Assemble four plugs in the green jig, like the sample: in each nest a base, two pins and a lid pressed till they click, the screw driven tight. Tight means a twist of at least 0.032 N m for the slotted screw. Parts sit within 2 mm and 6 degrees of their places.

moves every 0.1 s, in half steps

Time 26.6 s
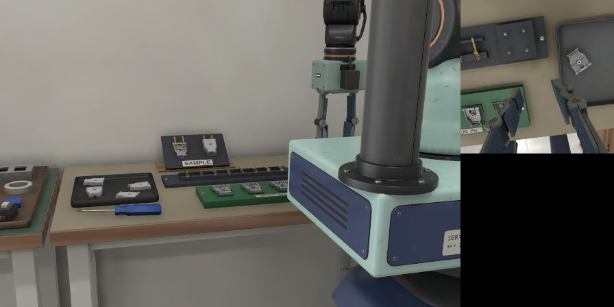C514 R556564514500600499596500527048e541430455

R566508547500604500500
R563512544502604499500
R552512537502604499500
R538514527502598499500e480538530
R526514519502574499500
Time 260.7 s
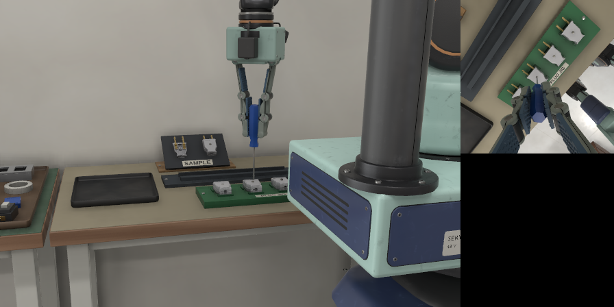C514 R510548490501600498596499473017e516426421

R494500500498380499500
R496500499500382500500
R496500499500382500500e530486510
R497498497500380500500
R497500495498380499500
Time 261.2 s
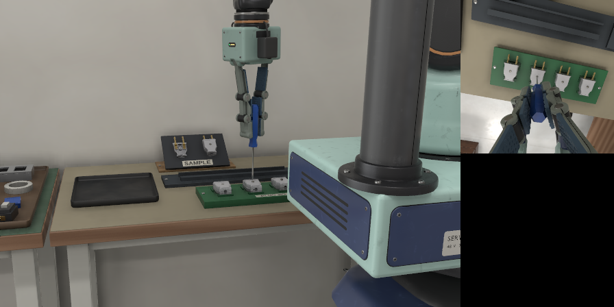C514 R509548490502600500566499575017e525422425

R499500496498380499500
R499500496500380500500e527490507
R500500494500382500500
R502502494500380500500
R503502497500384500500
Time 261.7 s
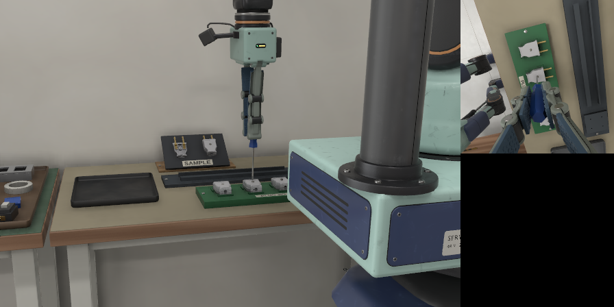C514 R509548488501600502462499592017e533419428

R503504497498416499500
R502504501500452500500
R499502504500480500500
R498502506500498500500
R499502504500514500500e488504499
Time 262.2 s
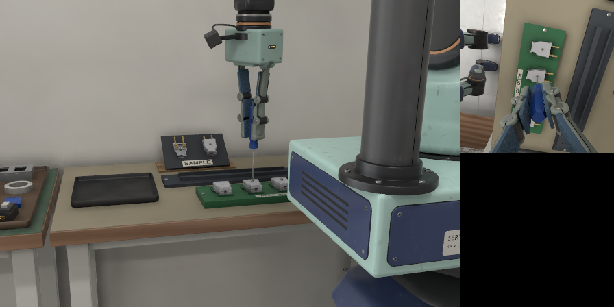C514 R510549489501600501436499577017e536419430

R500504500500522500500
R501504498500516500500
hold
R500502500500502500500
hold
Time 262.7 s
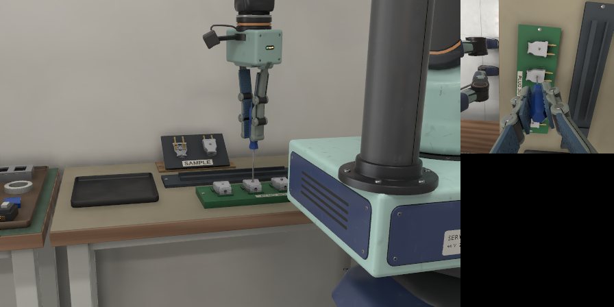C514 R510549489501600502443499582017e534419429

R500502500500508500500
R499502502500550500500
R499502502500596500500
R499502504501616498500
R499502504501622498500e464512488
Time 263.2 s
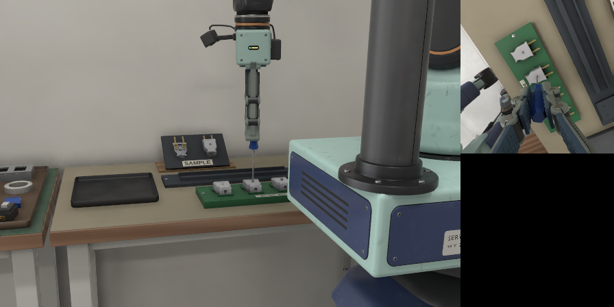C514 R509549489502600501509499600017e531420428

R501502504500620500500
R503502503502620501500
R503502503502620501500e466512487
R503502503500620500500
R503502503501622498500
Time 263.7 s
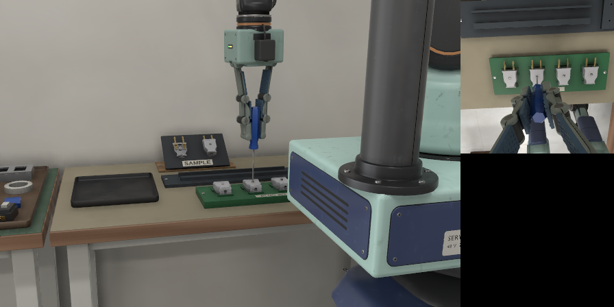C514 R510549490501600498594500535017e522423425

R504502501502622499500e461518482
R504502499502622499500
R504502499502620499500
R504502499501622498500e456524480
R504500499501614498500
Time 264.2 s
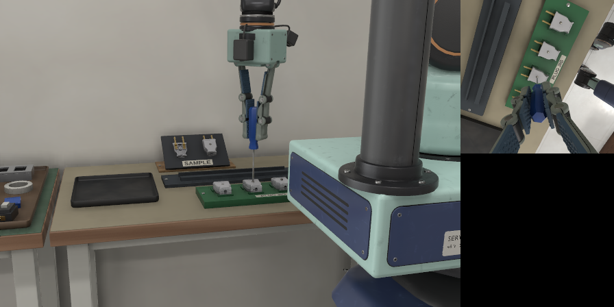C514 R511549490499600498572499431017e513427421

R502496499501572498500
R500492500500516500500
R499492502500452500500
R499498504500406500500e529482514
R497500503500386500500
